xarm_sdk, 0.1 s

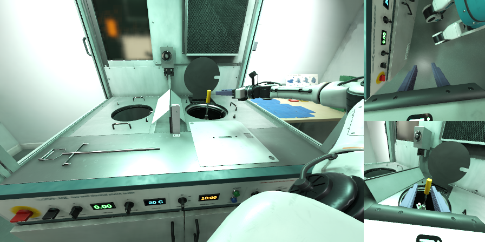R 514 -743 1024, 96 -12 -24, -12 -99 1, 46. L 339 190 932, 0 0 -100, -96 28 0, 48. Base. Head -43 30. Camera 136 -61 1241, 64 -59 -50, -68 -73 0
right.set_servo_cartesian([514.4, -742.7, 1024.1, 178.1, -76.2, -5.1])
right.set_gripper_position(303)
left.set_servo_cartesian([339.1, 189.7, 931.8, -180.0, -0.2, -106.0])
left.set_gripper_position(321)
base.move(0.0, 0.0, 0.0)
head.move(-42.9, 29.7)

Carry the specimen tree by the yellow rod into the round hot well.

right.set_servo_cartesian([492.1, -734.9, 1050.2, 179.4, -75.8, -3.8])
left.set_servo_cartesian([339.4, 189.6, 932.1, -180.0, -0.2, -106.0])
